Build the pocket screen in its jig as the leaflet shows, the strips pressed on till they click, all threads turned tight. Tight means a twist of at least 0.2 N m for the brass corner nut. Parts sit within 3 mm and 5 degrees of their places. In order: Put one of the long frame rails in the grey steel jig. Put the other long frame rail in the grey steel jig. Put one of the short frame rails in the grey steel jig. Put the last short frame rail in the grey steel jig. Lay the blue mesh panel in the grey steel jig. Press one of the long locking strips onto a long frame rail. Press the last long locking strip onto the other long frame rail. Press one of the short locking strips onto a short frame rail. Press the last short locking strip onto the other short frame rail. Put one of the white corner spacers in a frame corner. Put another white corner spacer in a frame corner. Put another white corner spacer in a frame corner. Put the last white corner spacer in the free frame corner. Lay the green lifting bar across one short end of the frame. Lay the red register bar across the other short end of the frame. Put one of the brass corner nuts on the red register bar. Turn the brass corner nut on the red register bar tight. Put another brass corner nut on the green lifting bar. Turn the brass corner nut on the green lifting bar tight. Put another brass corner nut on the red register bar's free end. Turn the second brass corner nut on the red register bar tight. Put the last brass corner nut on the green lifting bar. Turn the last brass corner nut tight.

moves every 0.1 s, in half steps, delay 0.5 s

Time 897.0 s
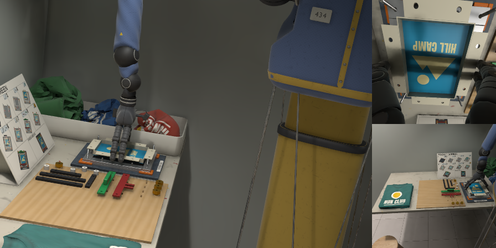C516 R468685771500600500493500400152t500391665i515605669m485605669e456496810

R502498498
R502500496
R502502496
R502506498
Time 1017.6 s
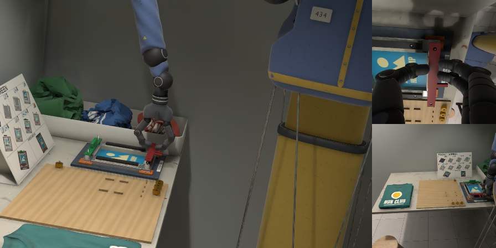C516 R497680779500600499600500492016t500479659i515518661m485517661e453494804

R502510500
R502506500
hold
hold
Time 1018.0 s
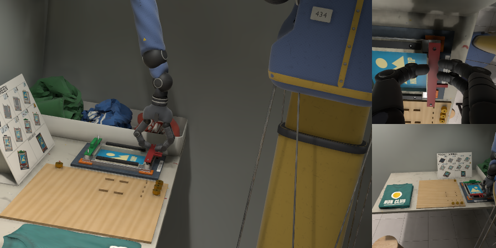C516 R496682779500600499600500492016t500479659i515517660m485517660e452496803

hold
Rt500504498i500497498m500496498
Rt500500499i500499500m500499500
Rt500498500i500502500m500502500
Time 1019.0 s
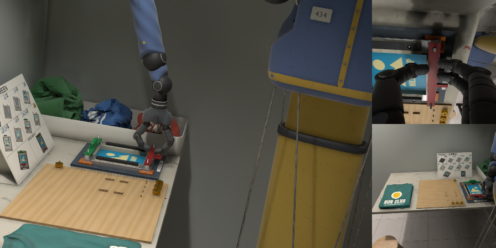C516 R496684779500600499600500492017t500478659i515518660m485518660e452498803

R502466500
R502480500
hold
hold
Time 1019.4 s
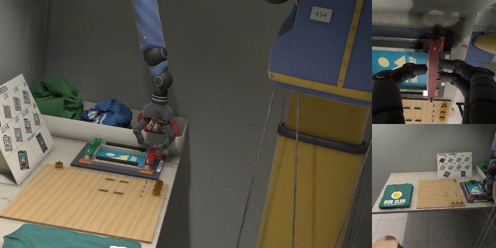C516 R496677779500600499600500492025t500475659i515523660m485523660e454489805

hold
hold
hold
Rt500493508i500508507m500508507
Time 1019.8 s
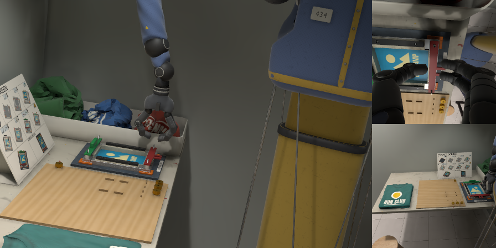C516 R497671779500600499600500492026t500475659i515523660m485523660e455485806

Rt500473518i500528517m500528517
Rt500451520i500552519m500552519
Rt500448511i500558510m500558510
Rt500463502
Rt500477496i500520497m500520497
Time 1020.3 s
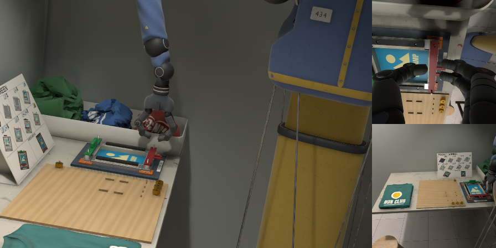C516 R496671779500600499600500492028t500474660i515524662m485524662e455485806

hold
hold
Rt500498500i500501500
Rt500505501i500496500m500496500
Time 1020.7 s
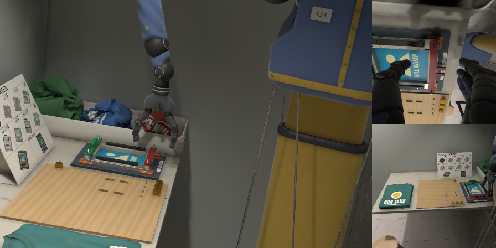C516 R496671779500600499600500492142t500420679i515584680m485584680e455485806

R502492500t500513500i500488500m500488500
R502484500t500512500i500488500
R502480498t500510499i500489499m500489499
R502478498502500500500t500506500i500489500m500489500
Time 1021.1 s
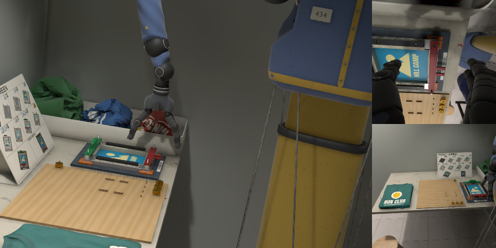C516 R496671779500600499600500492152t500408676i515590678m485590678e455485806

R504478494502498500500t500506500i500489500m500489500
R505480488502496500500t500506500i500488500m500488500
R507482480502492500500t500506500i500488500m500489500
R506484474500490500500t500507500i500488500m500489500
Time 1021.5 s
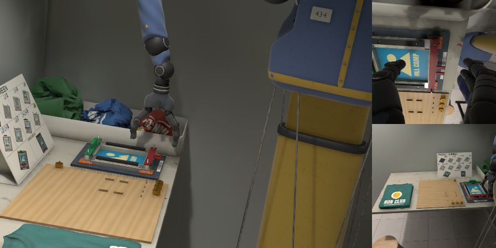C516 R496669779500600499600500492133t500421677i515577678m485577678e456482806

R508488467500488500500t500508500i500488500m500488500e502504506
R509490461500488500500t500509500i500488500m500488500
R509492455500486502500t500509500i500488500m500488500
R511494453500484502500t500509500i500488500m500488500
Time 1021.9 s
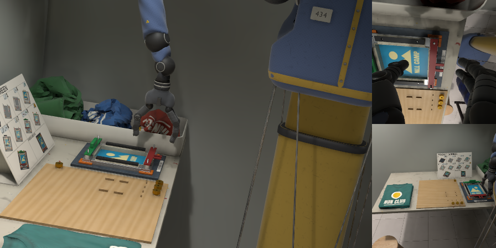C516 R497665777500600500600500495111t500429677i515563678m485563678e457479807

R513498449500482500500t500509500i500488500m500488500
R513498447500482500500t500509500i500488500m500488500
R511498447500482500500t500509500i500488500m500488500
R510498445500480500500t500511500i500489500m500489500
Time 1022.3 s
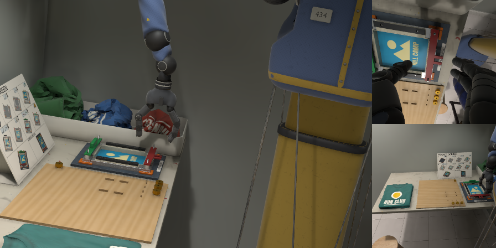C516 R498663769500600500600500504088t500439677i515549678m485550678e457481807

R511498447500480500500t500512500i500495500m500495500
R513498447500482500500t500512500i500496500m500496500
R515500447500482500500t500513500
R513500447500482500500t500502500i500498500m500498500
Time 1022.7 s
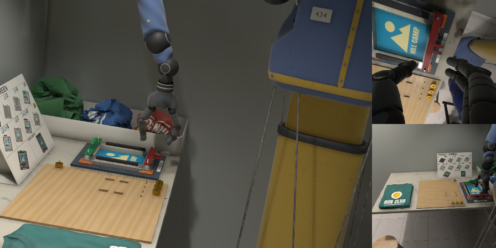C516 R500663758500600500598500517064t500449677i515535678m485536678e455486805

R511502447500482500500t500504499i500495499m500495499
R511504447502482502500i500499500m500499500
R513508447502482502500t500508498i500497499m500496499
R513510449500482500500t500503500i500502500m500502500
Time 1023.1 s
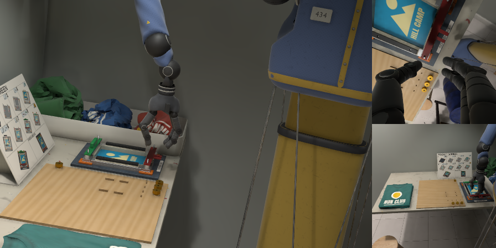C516 R502663747500600500595500531043t500464677i515529678m485529678e452494802

R511514453500484500500t500502500i500499500m500499500
R511518457500486500500t500500501i500502501m500502501
R510522463500486500500
R508524469500488502500
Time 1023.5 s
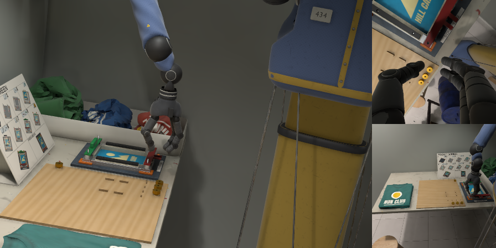C516 R504664736500600500590500543036t500468676i515526678m485527678e450504798

R506524476500492502500i500501500m500501500
R507524482500494500500
R505524488500496500500
R505524492500496500500
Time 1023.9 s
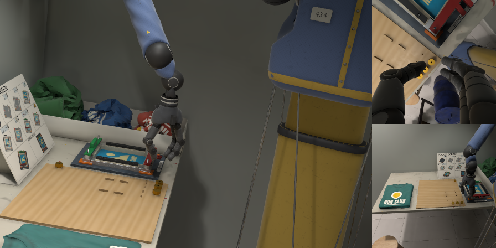C516 R505669727500600500585500553035t500470676i515527678m485527678e448515793

R504520498
R502516500
R504514500
R504510500
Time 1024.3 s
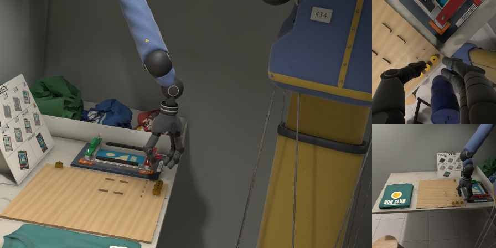C516 R506674723500600500582500557035t500470677i515528678m485528678e447523789

hold
hold
hold
R502518502
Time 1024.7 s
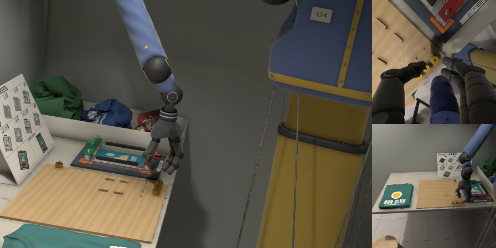C516 R506679722500600500581500558035t500470677i515528678m485528678e447526788

R502538502
R502544502
R504534500
R504520500
hold
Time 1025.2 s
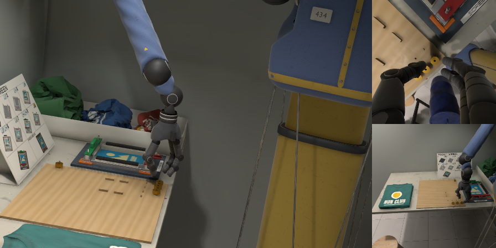C516 R506680722500600500581500558035t500470677i515528678m485528678e447527787

hold
Rt500504500i500495500m500495500
Rt500505500m500494500
Rt500505500i500495500
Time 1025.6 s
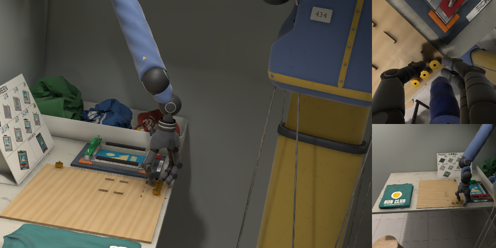C516 R506688722500600500581500558035t500470677i515528678m485528678e447533785

Rt500505500i500495500m500494500
Rt500505500i500495500m500494500
Rt500505500i500495500m500494500
Rt500505500i500494500m500494500
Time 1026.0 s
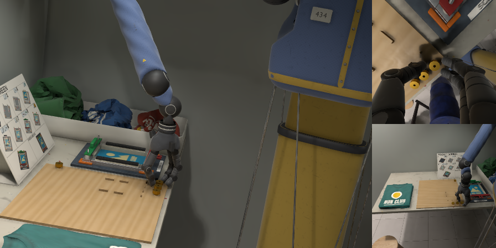C516 R507689722500600500581500558029t500473677i515525678m485525678e447533785

Rt500501500i500499500m500498500
R502498502t500505498i500496498m500496498
Rt500509496i500493497m500493497
Rt500512495i500491496m500491496
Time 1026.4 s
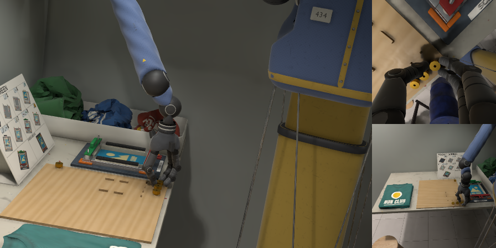C516 R506689722500600500581500558019t500478677i515520678m485519679e447533785

hold
Rt500511496i500490497m500492497
Rt500507498i500493498m500495499
hold
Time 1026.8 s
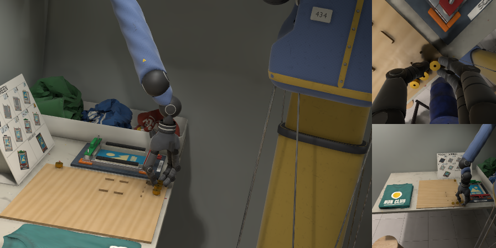C516 R506689722500600500581500558016t500479677i515518678m485517678e447533785

R502494500
R502476500t500508497m500495498
R502456504502498498500
R501434516504488496500
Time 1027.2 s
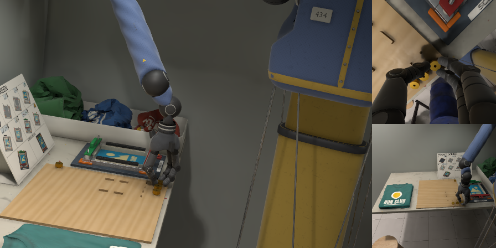C516 R506689722500600500581500558014t500480676i515518678m485516678e447533785

R498420532504476496500
R496422562502456498500
R494434587500438500500t500509497i500492497m500494498
R492454599500430500500t500510496i500491497m500493497
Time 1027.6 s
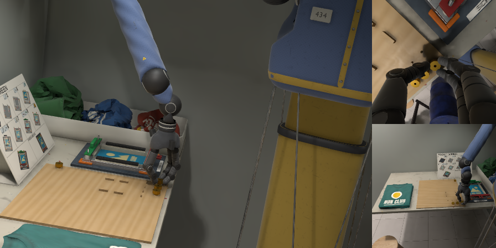C516 R506684722501600500581499558015t500480676i515518678m485516678e447530786

R492470599500430500500t500511496m500492497e521404545
R492482597500432500500
R492490593500432500500
R494494595502432500500
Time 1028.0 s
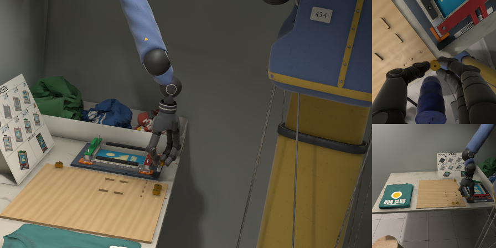C516 R505670734502600503561497579014t500480676i515518678m485516678e448512795

R492496593500432500500
R492496595500432498500
R492498595500432500500
R492500597500430500500e513466511
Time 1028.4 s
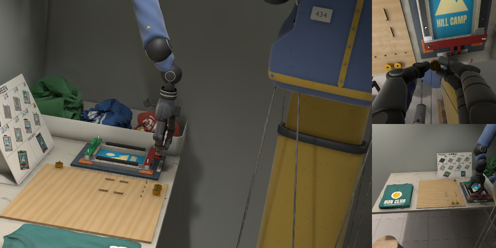C516 R503666754500600503515497599014t500480676i515518678m485516678e452494802

R494504593500432500500
R493512581500442500500
R498522560500456500500
R500528532500476500500
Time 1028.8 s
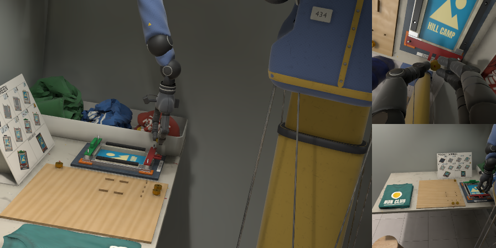C516 R501666773499600504467496594014t500480676i515518678m485516678e455484804

R501526512500490500500
R502516502m500493498
Rt500507498i500493498m500496499
hold
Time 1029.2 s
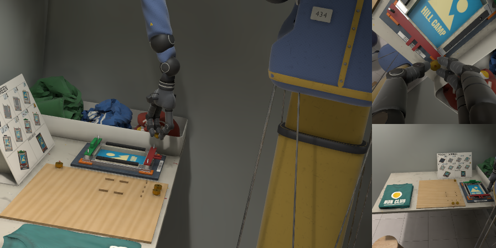C516 R499668790498600503432496573014t500480676i515518678m485516678e455482804

Rm500495498
R502498498
R500500496
R496504494
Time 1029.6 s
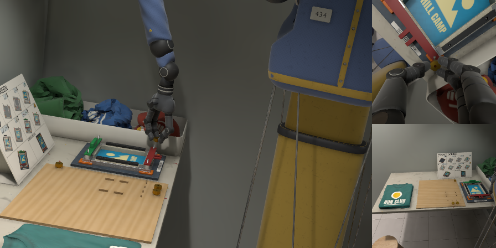C516 R499673791498600503428497570014t500480676i515518678m485516678e454486804

R495504492
R495504490
R497504492
R500508496
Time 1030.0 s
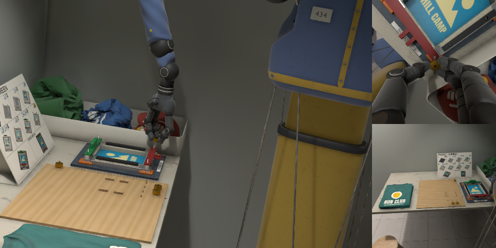C516 R499673791498600503429496570014t500480676i515518678m485516678e454487804

R502510500
R502510500
R502510500
R502510500
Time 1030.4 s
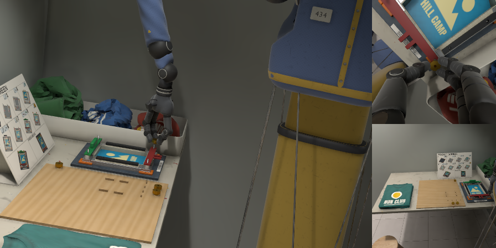C516 R498674789498600503428496570014t500480676i515518678m485516678e454488803

R502508502
R502506500
R502498500t500508497i500492497
R502496500t500509497
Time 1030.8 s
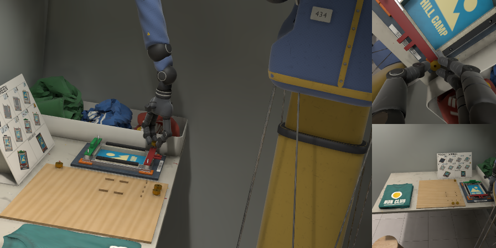C516 R498677789498600503428497570014t500480676i515518678m485516678e453490803

hold
hold
hold
hold
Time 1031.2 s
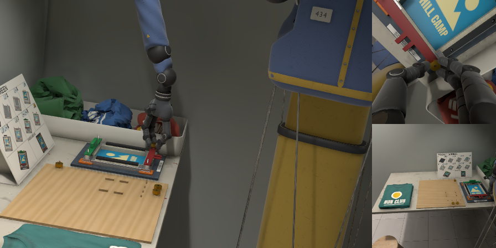C516 R498678789498600503429496570014t500480676i515518678m485516678e453492803

R502496500496538498500
R502496498494578498500
R500496498496598498500t500508497
R500496498498598498500t500509496i500492497m500494498
R500498498498598500500t500510496i500491497m500493498
R500498498500598500500t500511496m500492498e502500506
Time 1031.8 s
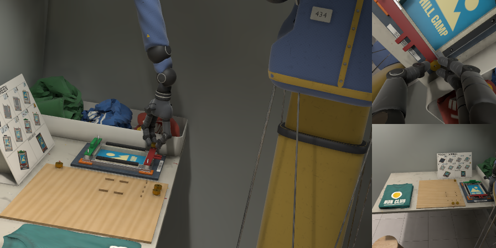C516 R498678789498600502430497571014t500480676i515518678m485516678e453491803

R498496500500598500500
R498496500500598500500i500490496
R498498502500598500500
R498498500500598500500e505502508
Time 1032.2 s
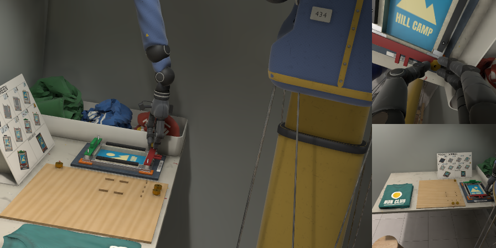C516 R497678789500600500491500600014t500481676i515518678m485517678e453491803

R498496500500598502500
R498496502500598502500
R500496504500600500500
R500496502500600500500
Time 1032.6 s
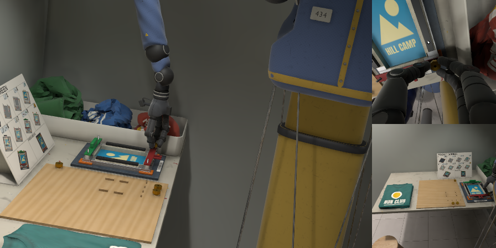C516 R497678789500600500558500581013t500481676i515517678m485516678e454490804

R502496502500602500500e505502508
R502496502500602500500
R502496504500602500500
R502496504500602500500
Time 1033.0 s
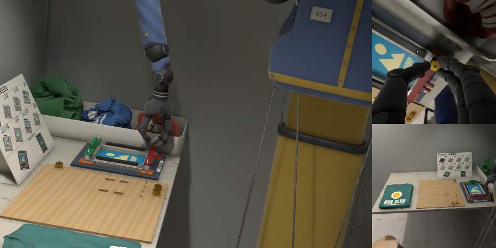C516 R496678789500600500597500524013t500481676i515517678m485516678e454490805

R502496504500602500500
R504496504500602500500e507502512
R504496504502602500500
R504496502500602500500
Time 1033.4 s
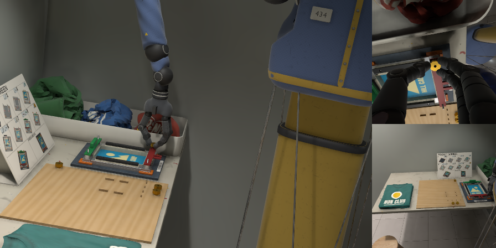C516 R496678790500600500588500453013t500481676i515517678m485516678e455490806

R504496502500602500500
R504496502500604500500
R506496502500602500500
R506496500500600500500
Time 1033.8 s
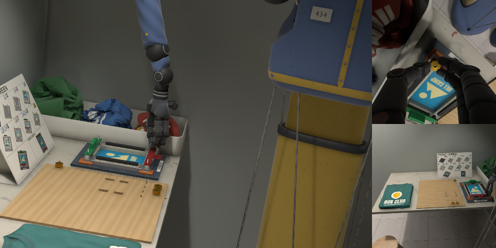C516 R496678790500600500534500406013t500481676i515517678m485517678e456490808

R506496500500598500500e505500510
R506496500500598500500
R506496500500598500500
R504496500500598500500t500505498i500495498m500496498
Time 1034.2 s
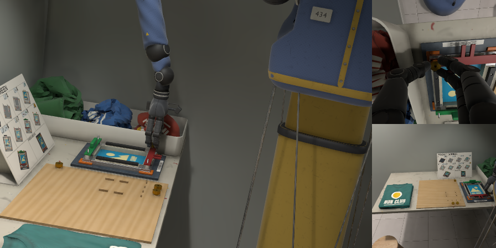C516 R497678791500600500461500408013t500481676i515518678m485517678e456490808

R504496498500598500500t500501500i500499500m500499500
R504496498500592500500t500498500i500502500m500502500
R504496500500558500500t500497500i500503500m500503500e505502508
R502498500500522500500t500496500i500504500m500504500
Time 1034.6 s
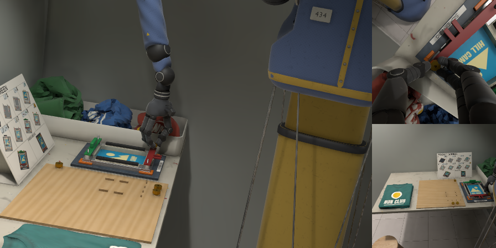C516 R497678790499600500411499455013t500481676i515518678m485517678e456490810

R502498500t500497500
Rm500502500
R502498500500500500500
hold
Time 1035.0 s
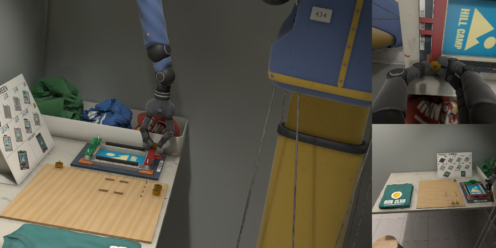C516 R498678790500600500402500520017t500480677i515520678m485519679e457490810

R502498500500478500500
R502498502500440500500
R500498502500412500500i500499500m500502500
R500498500500404500500
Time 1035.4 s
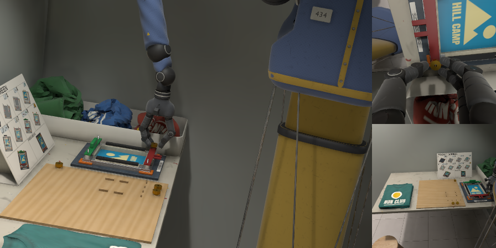C516 R498678790500600500403500524023t500476677i515523678m485522679e457490811

R500498502500402500500
R500498500500402500500e500502500
R500498500500402500500
R500498500500402500500
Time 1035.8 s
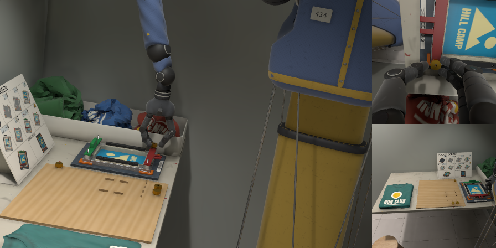C516 R498678790500600500401500488024t500476677i515523678m485522679e457490810

R500498502500400500500m500499500
R498496500500402500500i500501500
R500496498500402500500
R500498498500402500500
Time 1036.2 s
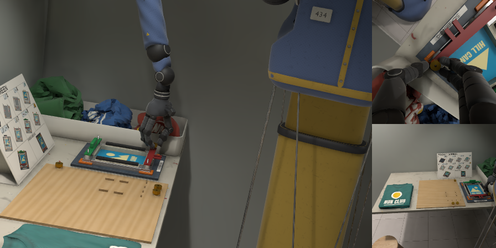C516 R497678790500600500432500427024t500476677i515522678m485524679e456490809

R500498498500402500500e500504498
R500498498500402502500
R500498498500402502500
R502498500500402500500
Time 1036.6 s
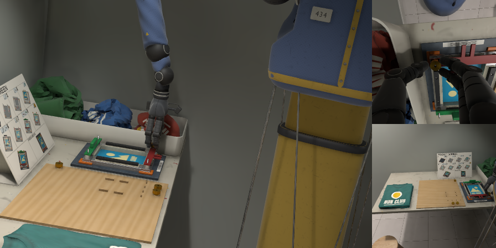C516 R497678791500600500497500400024t500476677i515523678m485523679e455489808

R502498498500400500500
R502498496500402500500e500504500
R502498496500402500500
R502498498500402500500
